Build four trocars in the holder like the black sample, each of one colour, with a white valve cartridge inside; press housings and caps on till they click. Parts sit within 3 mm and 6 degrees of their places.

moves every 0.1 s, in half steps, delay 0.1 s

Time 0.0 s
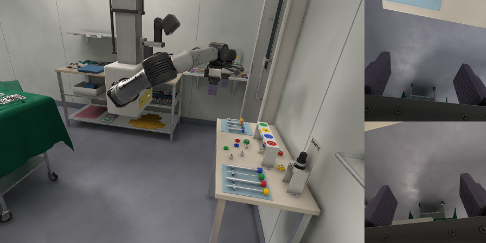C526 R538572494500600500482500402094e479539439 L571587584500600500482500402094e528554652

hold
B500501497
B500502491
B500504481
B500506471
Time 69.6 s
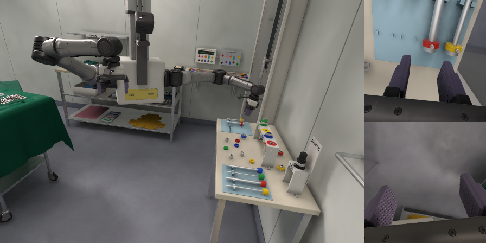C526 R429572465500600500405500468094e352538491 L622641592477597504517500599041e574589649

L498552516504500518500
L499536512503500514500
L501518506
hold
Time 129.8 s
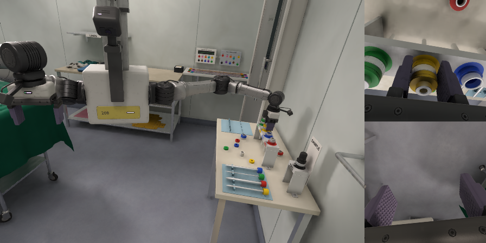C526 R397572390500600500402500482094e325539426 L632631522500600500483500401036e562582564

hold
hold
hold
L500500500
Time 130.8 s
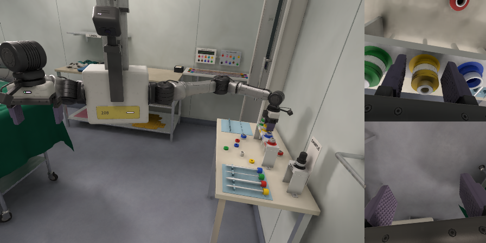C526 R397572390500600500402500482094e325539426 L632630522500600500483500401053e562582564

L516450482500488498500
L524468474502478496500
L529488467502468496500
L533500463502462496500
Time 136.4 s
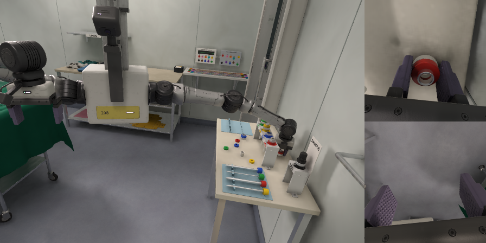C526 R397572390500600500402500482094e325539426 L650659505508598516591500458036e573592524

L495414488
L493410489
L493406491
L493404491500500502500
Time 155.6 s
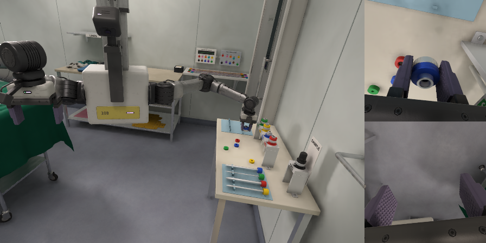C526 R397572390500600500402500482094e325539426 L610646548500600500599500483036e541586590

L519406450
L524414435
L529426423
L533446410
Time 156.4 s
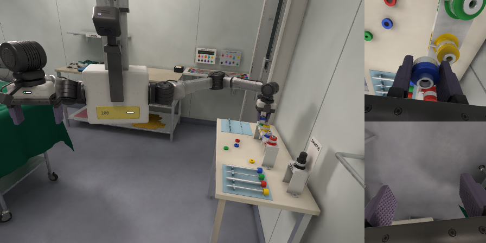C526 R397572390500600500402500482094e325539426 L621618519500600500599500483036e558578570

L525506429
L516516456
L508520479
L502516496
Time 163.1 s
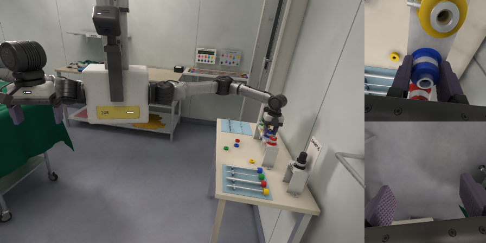C526 R397572390500600500402500482094e325538426 L626630504500600499599499483041e564581558

hold
hold
hold
L500478500
L496458502500500500488
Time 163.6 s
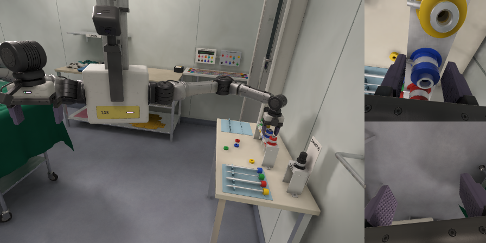C526 R397572390500600500402500482094e325538426 L626630504501600499599499483054e564581558

L481446512
L460450524
L433470539
L416496548500500502500e451496579
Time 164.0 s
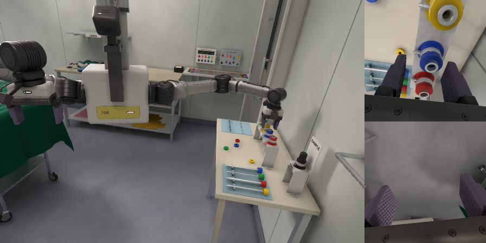C526 R397572390500600500402500482094e325538426 L624621505501600499599499483053e562579562

L411526551e448506580
L416548548
L430570541
L441586534
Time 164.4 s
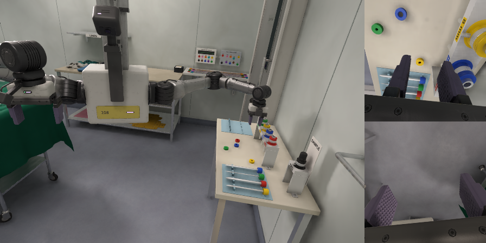C526 R397572391500600500402500482094e325538426 L606623516501600499599499483042e552579578

L449590529
L456586526e474516527
L468578519e485520515
L481568512502500500500e495520507
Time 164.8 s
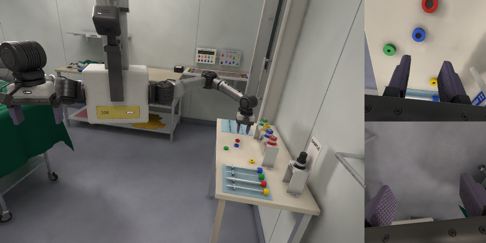C526 R397572390500600500402500482094e325538426 L594641523500600499599500483042e545581586

L490552505e502510498
L498538500
L500518500
hold
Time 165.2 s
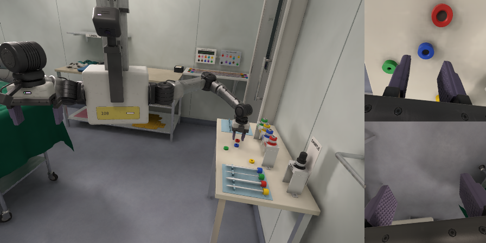C526 R397572390500600500402500482094e325539426 L592653524500600500599500483042e544584587

hold
hold
L502516502
L502530502
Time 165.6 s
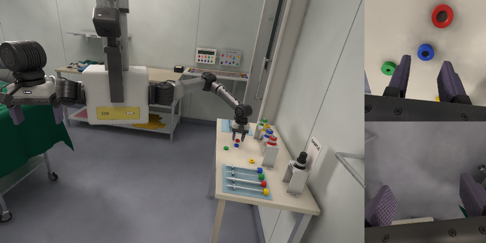C526 R397572390500600500402500482094e325539426 L592654524500600500599500483042e544584586

L500540500
L500542498
L500536500
Re500500498 L500526502e504514498
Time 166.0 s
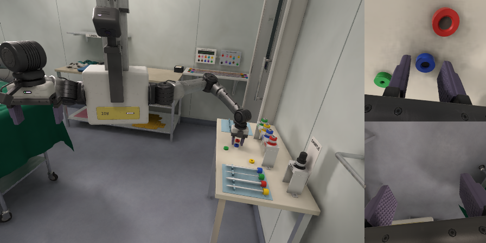C526 R397572390500600500402500482094e325539426 L592662524500600500599500483042e546585585

L500514502
L500506500
hold
hold
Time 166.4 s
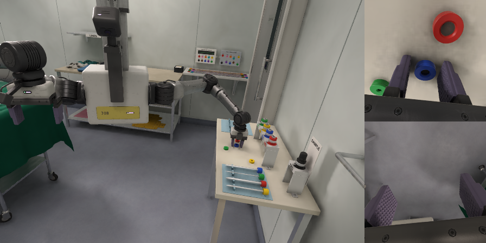C526 R397572390500600500402500482094e325539426 L592665524500600500599500483042e546587585

L500498500500500500460
L500500500500500500460
L500500500500500500460
hold
L500500500500500500461
hold
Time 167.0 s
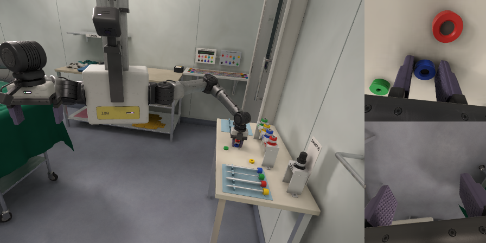C526 R397572390500600500402500482094e325539426 L592664524500600500599500483029e546587585

hold
hold
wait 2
L500478500
L502454498
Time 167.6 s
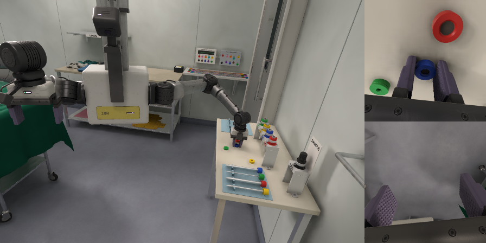C526 R397572390500600500402500482094e325539426 L592664524500600500599500483028e546587585

L511432493
L525418488e504486496
L540410478e515490485
L549410471
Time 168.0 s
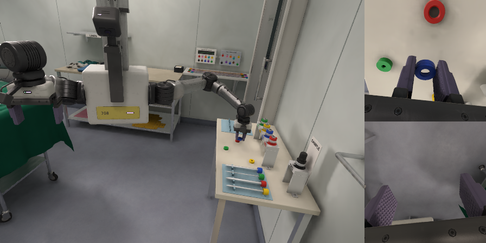C526 R397572390500600500402500482094e325539426 L595649522500600500599500483028e546584585

L555412466
L557412466
L559414464
L561418462500500500500e541498446
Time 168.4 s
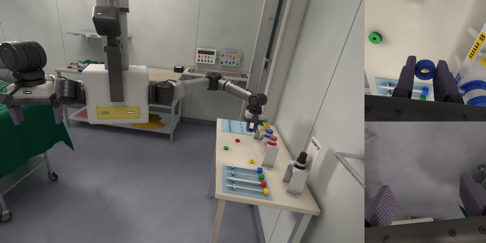C526 R397572390500600500402500482094e325539426 L607631516500600500599500483028e552581578

L565428462
L566438459
L563456464
L555470468
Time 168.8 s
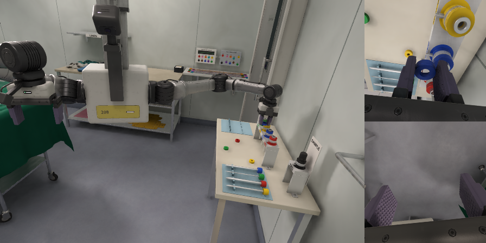C526 R397572390500600500402500482094e325538426 L620617508500600500599500483028e560580566

L536494478
L517514488
hold
hold
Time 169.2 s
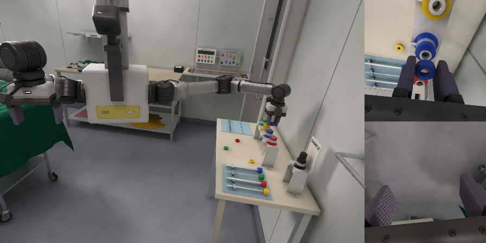C526 R397572390500600500402500482094e325538426 L626616504500600500599500483028e565580557

hold
L502500500
L500504500502500500500
L500512498512500499500
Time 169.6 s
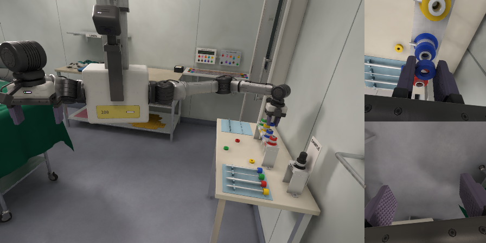C526 R397572390500600500402500482094e325538426 L626616504500600500599500483028e565580557

L500520498522500496500
L502524496522500496500
L500524498516500496500
L500520500510500499500
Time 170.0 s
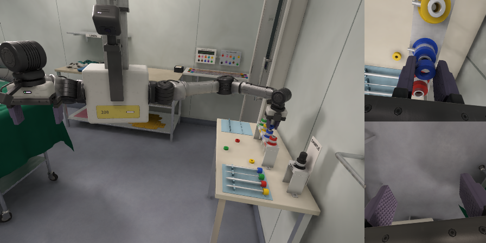C526 R397572390500600500402500482094e325538426 L627620504502599513599500483028e566579554

L500512502
L500506504
L501502506498500500500
L501502506492500501500
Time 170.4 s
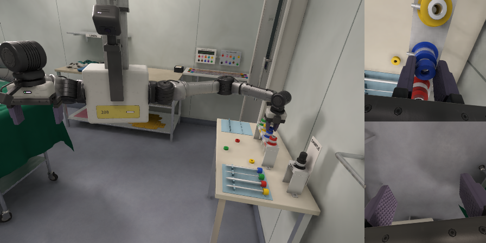C526 R397572390500600500402500482094e325538426 L626623504502599516599500483028e566579553

L500502502484500502500
L500504500478500504500
L500504498478500504500
L500504498486500503500
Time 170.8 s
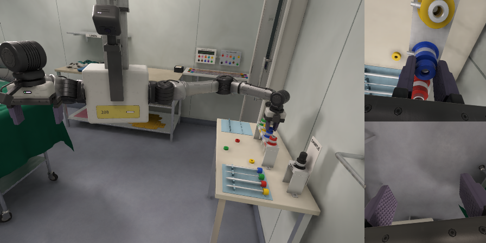C526 R397572390500600500402500482094e325538426 L627623504501600504599500483028e565580556

L500504498
hold
hold
hold
L498508500
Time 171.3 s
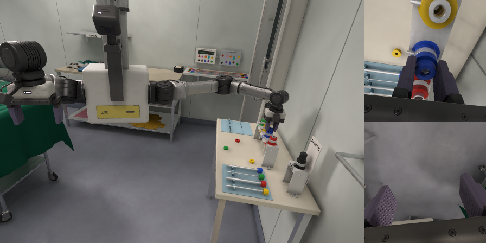C526 R397572390500600500402500482094e325538426 L626624504500600500599500483028e565580557

L496518500
L494524503
L492528501
L492530501
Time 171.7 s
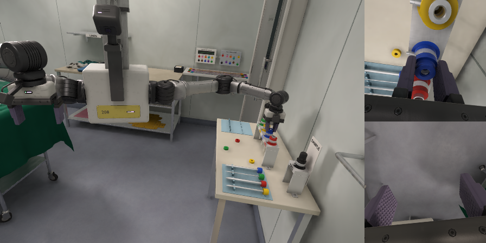C526 R398572390500600500402500482094e325538426 L626624504500600500599500483028e564580558

hold
hold
hold
L496518500e500510498
L498510500500500500500
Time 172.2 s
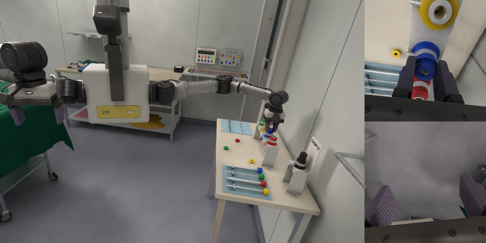C526 R398572390500600500402500482094e325538426 L626625504500600499599500483028e564580558

L500504500
L500500500500500500517
hold
hold
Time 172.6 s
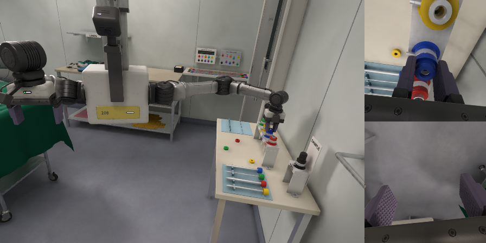C526 R397572390500600500402500482094e325539426 L626625504500600499599500483029e565581558

hold
hold
hold
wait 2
L500478500
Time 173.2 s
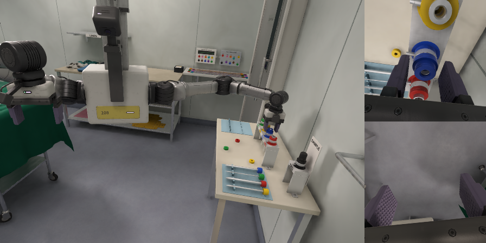C526 R397572390500600500402500482094e325539426 L626625504500600499599500483045e565581558

L498456504500500500496
L484444520
L468452541
L450486561
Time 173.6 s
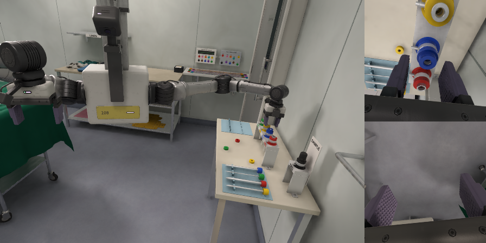C526 R397572390500600500402500482094e325539426 L624616507501600499599499483045e564580559

L439524572500500502500
L439558570e448510580
L446576564e452516567
L453586557e455518557
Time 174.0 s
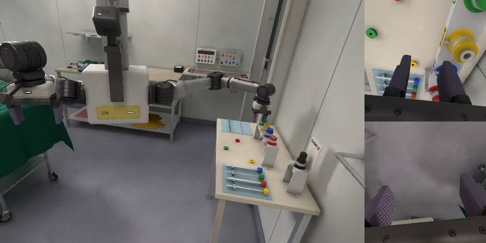C526 R397572391500600500402500482094e325539426 L613622521500600500599500483041e554579575

L455588553e457518550
L457590552
L459586548
L464576544
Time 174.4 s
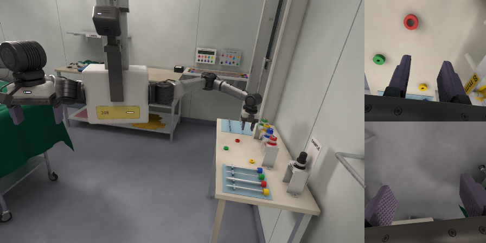C526 R397572390500600500402500482094e325539426 L604640532500600499599500483041e545583586

L471560535
L478544526
L486532517
L493516509e493508507
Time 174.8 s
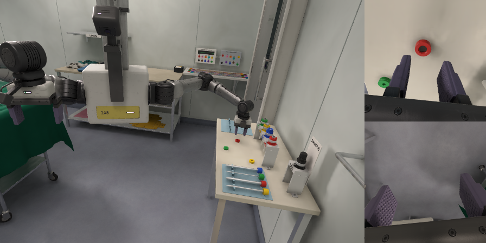C526 R397572390500600500402500482094e325539426 L598651538500600499599500483041e539585591

Le496508502
hold
hold
L500516500
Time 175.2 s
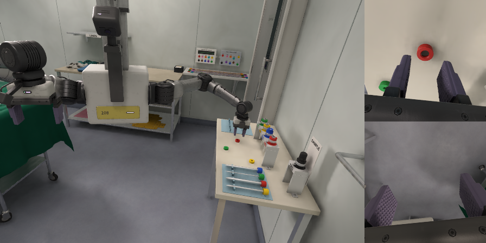C526 R397572390500600500402500482094e325539426 L597653539500600499599500483041e538586592

L500532500502500500500
L500540500
L500540500
L500534502
